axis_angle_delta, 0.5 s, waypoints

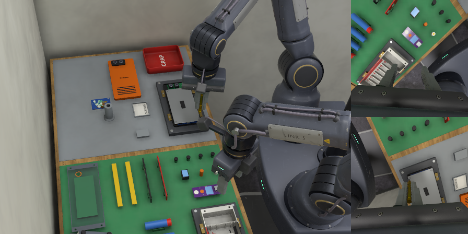R 355 -96 91, 0 0 -100, 99 -11 0, 7. L 311 178 121, 0 0 -100, -68 -73 0, 54. Base. Camera 512 827 1069, -7 -67 -74, -100 5 4

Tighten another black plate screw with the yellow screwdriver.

right position: 0.2 -0.2 -0.4; rotation: -0.01 0.00 -1.00 70.5; gripper: 0.4
left position: 0.0 0.0 0.0
